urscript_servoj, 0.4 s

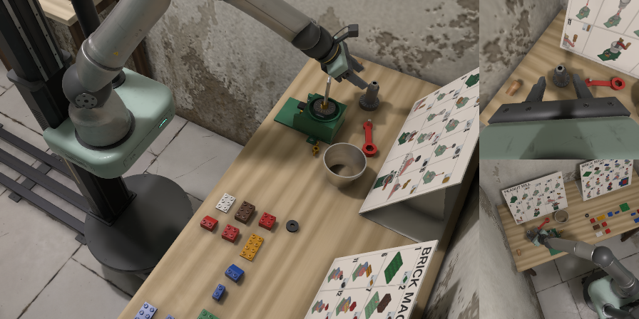R joints -39 36 3 97 86 -8 99, 591 441 891, 63 39 -68, 53 -85 0, 55. Torso joints 427. Camera 787 -477 1765, -32 48 -82, 86 51 -3
servoj([-0.6765, 0.6333, 0.0491, 1.6937, 1.4958, -0.1417, 1.7342])
rq_move(128)
set_torso([0.427])

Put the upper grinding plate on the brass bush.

servoj([-0.6617, 0.6571, 0.0595, 1.6742, 1.4058, -0.1446, 1.8125])
